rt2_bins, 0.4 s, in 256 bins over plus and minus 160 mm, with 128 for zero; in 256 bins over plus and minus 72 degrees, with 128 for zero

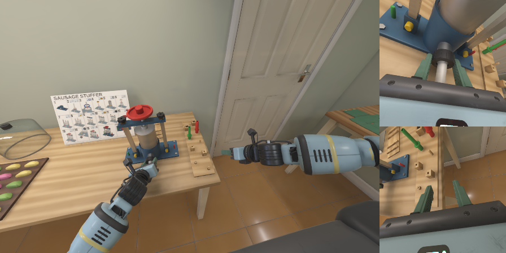R 525 -283 872, 67 28 -69, 14 -96 -26, 44. L 585 100 816, 87 -16 -47, -1 -95 30, 45. Base. Head -12 40. Camera 177 -18 1364, 75 -16 -64, -21 -98 0

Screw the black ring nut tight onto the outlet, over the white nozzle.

0 128 128 128 128 128 128 153 128 127 128 187 128 128 170 128 128 128 128 128
